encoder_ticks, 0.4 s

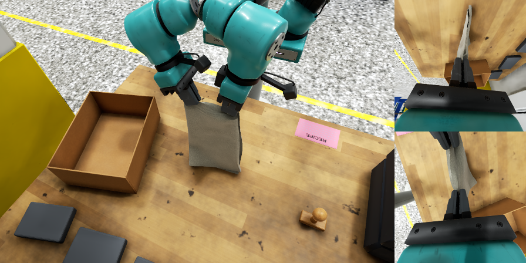R joints -20 56 47 6 70 -70, 792 7 215, 8 47 -88, 100 -6 6, 3. L joints -17 55 44 -11 81 -76, 799 111 232, 5 -17 -98, 100 -6 6, 3. Camera 1165 209 671, -51 -27 -82, -39 92 -5
1821,2688,2582,2122,2843,1251,3,1860,2675,2549,1922,2971,1185,3

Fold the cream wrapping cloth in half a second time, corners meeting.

1803,2586,2861,2124,2709,1259,0,1849,2550,2869,1892,2829,1256,0
